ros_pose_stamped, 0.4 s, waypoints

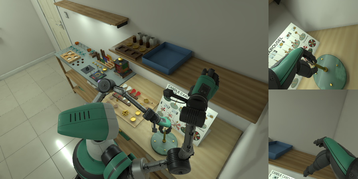R 465 -303 676, 63 44 -64, 73 -4 68, 96, tips 15 -12 123, 21 106 124, 4 106 125, -13 107 122, -28 104 102. L 440 -177 159, -2 -3 -100, -80 60 0, 11, tips 15 -32 124, 24 -59 125, 6 -58 125, -10 -43 56, -22 -42 51. Base. Camera -23 -514 1133, 43 58 -70, 75 -66 -9
right_pose: {position: {x: 0.4647, y: -0.3026, z: 0.6763}, orientation: {x: 0.594, y: 0.684, z: 0.412, w: 0.102}}
right_gripper: {position: 0.0960}
right_thumb: {thumb_x: 0.0150, thumb_y: -0.0120, thumb_z: 0.1231}
right_index: {index_x: 0.0211, index_y: 0.1057, index_z: 0.1242}
right_middle: {middle_x: 0.0040, middle_y: 0.1064, middle_z: 0.1253}
right_ring: {ring_x: -0.0125, ring_y: 0.1067, ring_z: 0.1216}
right_little: {little_x: -0.0282, little_y: 0.1044, little_z: 0.1022}
left_pose: {position: {x: 0.4403, y: -0.1771, z: 0.1594}, orientation: {x: 0.449, y: -0.894, z: 0.007, w: 0.016}}
left_gripper: {position: 0.0113}
left_thumb: {thumb_x: 0.0147, thumb_y: -0.0320, thumb_z: 0.1243}
left_index: {index_x: 0.0240, index_y: -0.0585, index_z: 0.1248}
left_middle: {middle_x: 0.0063, middle_y: -0.0582, middle_z: 0.1253}
left_ring: {ring_x: -0.0101, ring_y: -0.0430, ring_z: 0.0560}
left_little: {little_x: -0.0220, little_y: -0.0417, little_z: 0.0509}
base: {forward: 0.0000, left: 0.0000, turn_left: 0.000}

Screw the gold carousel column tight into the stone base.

right_pose: {position: {x: 0.4650, y: -0.3029, z: 0.6762}, orientation: {x: 0.594, y: 0.683, z: 0.412, w: 0.102}}
right_index: {index_x: 0.0211, index_y: 0.1056, index_z: 0.1243}
right_middle: {middle_x: 0.0039, middle_y: 0.1063, middle_z: 0.1253}
right_ring: {ring_x: -0.0126, ring_y: 0.1067, ring_z: 0.1216}
left_pose: {position: {x: 0.4407, y: -0.1786, z: 0.1600}, orientation: {x: 0.779, y: -0.627, z: 0.014, w: 0.011}}
left_gripper: {position: 0.0115}
left_thumb: {thumb_x: 0.0146, thumb_y: -0.0317, thumb_z: 0.1243}
left_index: {index_x: 0.0247, index_y: -0.0586, index_z: 0.1255}
left_middle: {middle_x: 0.0063, middle_y: -0.0592, middle_z: 0.1253}
left_ring: {ring_x: -0.0102, ring_y: -0.0420, ring_z: 0.0570}
left_little: {little_x: -0.0215, little_y: -0.0412, little_z: 0.0511}
